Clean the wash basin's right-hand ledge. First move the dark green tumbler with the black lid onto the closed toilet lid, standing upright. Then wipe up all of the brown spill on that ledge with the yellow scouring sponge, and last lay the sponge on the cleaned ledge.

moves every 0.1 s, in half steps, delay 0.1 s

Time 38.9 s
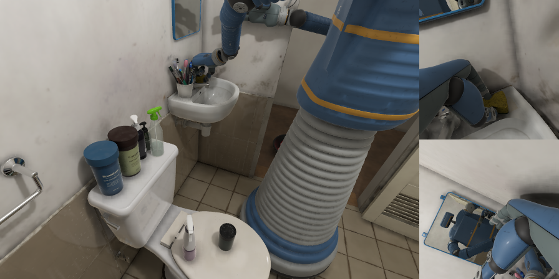C536 R536523560412489455454508588153t526483696i537667699m507668700r478668694e710544596 L496625578491593537588524460010t528448698i528396700m511428601r481431590e529507449

Lt499495499i501507499
Lt499493498i501509498m500500501r500500501
Lt499498499i500505498m500501503r500501502
Lt499511500i499494499m500503506r500502508
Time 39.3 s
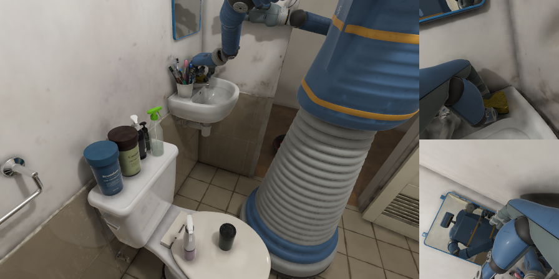C536 R536523560412489455454508588153t526483696i537667699m507668700r478668694e710544596 L496625577491593537588524460013t528449698i528394701m511428603r481432592e529507448

Lt499521500i499485499m500501513r500502509
Lt499522500i499486499m500500508r500501509
Lt498521500i499490500m500499510r500501508
Lt498518500i499494500
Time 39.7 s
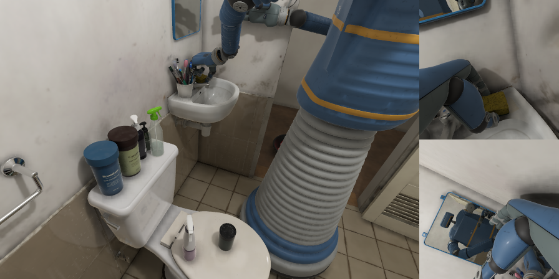C536 R536523560412489455454508588153t526483696i537667699m507668700r478668694e710544596 L496624577491593536589524460034t528464697i527378699m511430614r482434602e529507448

L505504496t498516500i500499500r500501503
Lt497515501i500502500
Lt498504501
Lt500495500
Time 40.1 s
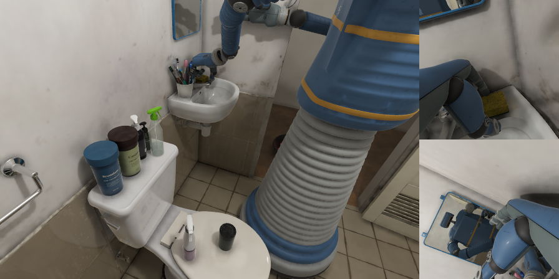C536 R536523560412489455454508588153t526483696i537667699m507668700r478668694e710544596 L496625577491593536589524460053t525482698i526376700m511430620r482435607e529507448

Lt501492500
Li500501500
hold
Li500502500
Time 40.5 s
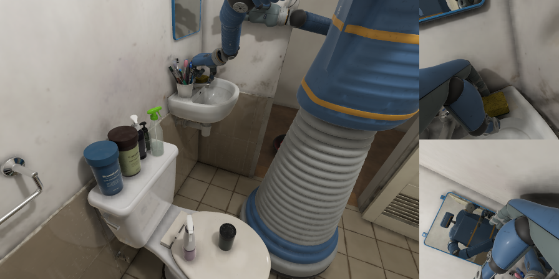C536 R536523560412489455454508588153t526483696i537667699m507668700r478668694e710544596 L496625577491593536588524460045t526474698i526377700m511430620r482435607e529507448

Lt500498500
hold
hold
L501496497
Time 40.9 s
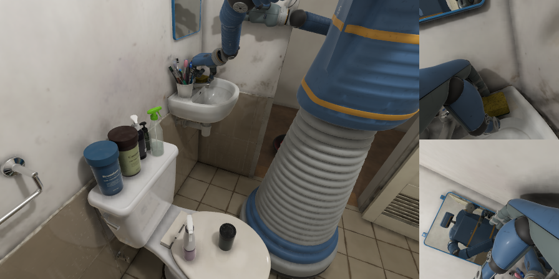C536 R536523560412489455454508588153t526483696i537667699m507668700r478668694e710544596 L496625577491593536588524460044t526474698i526378700m511430620r482435607e529507448

L503484497
L505468496
L510446492i500500499e486470490
L517432488i500499500
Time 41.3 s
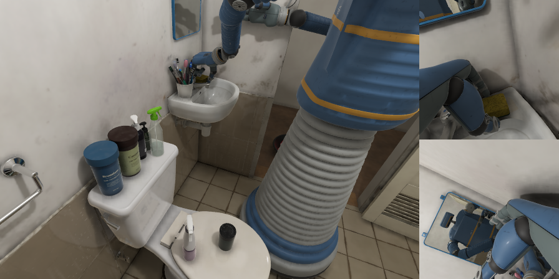C536 R536523560412489455454508588153t526483696i537667699m507668700r478668694e710544596 L497623577491593537588524460043t526473698i526378700m511430620r482435607e528506448

L532424476t500501500
L550426463
L573426448
L589426436
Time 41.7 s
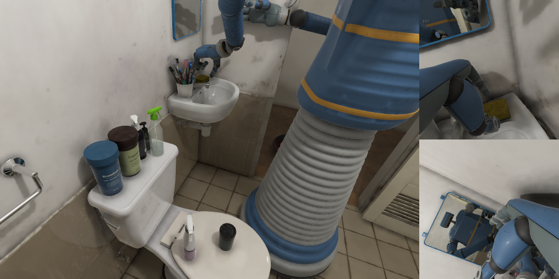C536 R536523560412489454454508588153t526483696i537667699m507668700r478668694e710544595 L503610572490592537589525461044t526473698i526377700m511430620r482435607e522495443

L600428430e472444470
L601430427e473444467
L594436432e480454475
L583444440
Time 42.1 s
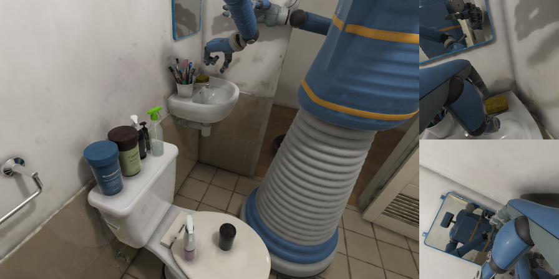C536 R536523560412489454454508588153t526483696i537667699m507668700r478668694e710544596 L516600563490592538588526461044t526474698i526377700m511430620r482435607e518488439

L566456453497502497500
L548468463
L530480476
L516488486
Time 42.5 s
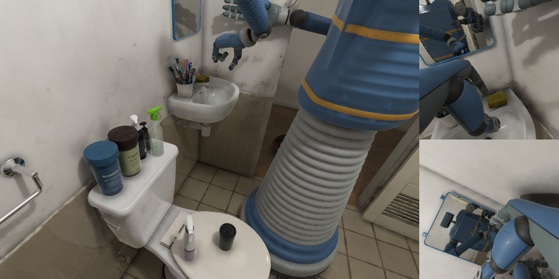C536 R536523560412489454454508588153t526483696i537667699m507668700r478668694e710544596 L526593556491592537588525461044t526474698i526377700m511430620r482435607e516483436

hold
hold
hold
hold
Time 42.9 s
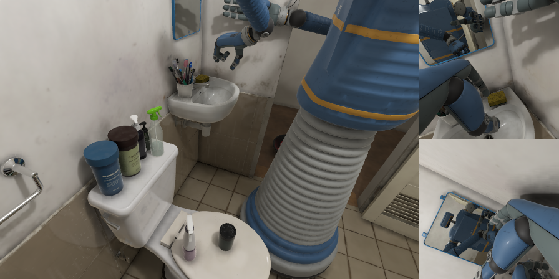C536 R536523560412489455454508588153t526483696i537667699m507668700r478668694e710544596 L528593555491593537588524460044t526474698i526377700m511430620r482435607e516481436

hold
hold
hold
hold
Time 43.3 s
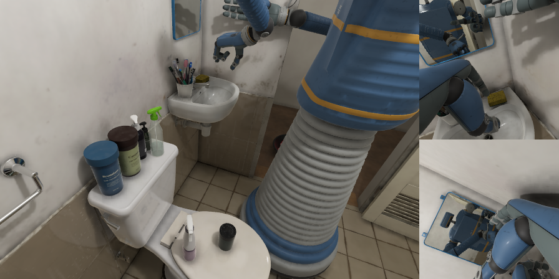C536 R536523560412489455454508588153t526483696i537667699m507668700r478668694e710544596 L528593555492593537588524460044t526474698i526377700m511430620r482435607e516481436

hold
hold
hold
hold
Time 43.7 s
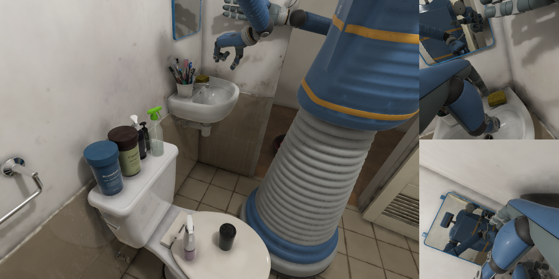C536 R536523560412489455454508588153t526483696i537667699m507668700r478668694e710544596 L528593555492593537588524460044t526474698i526377700m511430620r482435607e516481436

hold
hold
hold
hold
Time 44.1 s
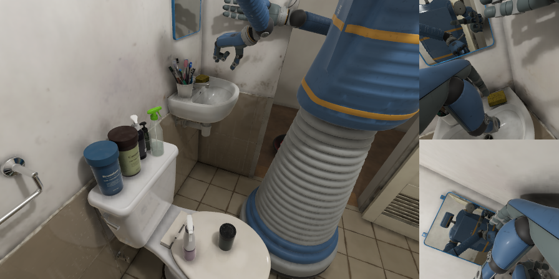C536 R536523560412489455454508588153t526483696i537667699m507668700r478668694e710544596 L528593555492593537588524460044t526474698i526377700m511430620r482435607e516481436

done
